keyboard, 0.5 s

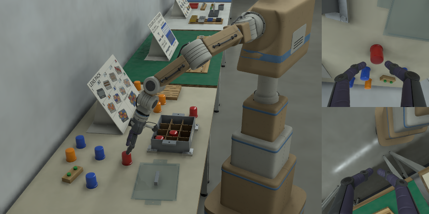R 507 837 2109, 0 100 -1, -75 -1 -66, 8, tips 0 -13 146, 0 12 146. L -171 856 1289, -40 91 -3, 9 0 -100, 44, tips 0 31 146, 0 -30 147. Base. Camera 933, -2 46 89, 100 4 0

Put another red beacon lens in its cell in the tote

L> a6 s4 e1
